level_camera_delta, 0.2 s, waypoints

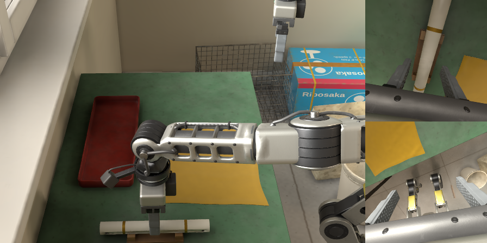R 230 582 1053, 0 100 0, 17 0 99, 110. L -58 796 703, 0 100 0, -4 0 100, 56. Base. Camera 1631, 0 61 79, 100 0 0

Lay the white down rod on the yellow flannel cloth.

R500500500 L500522501499501500500
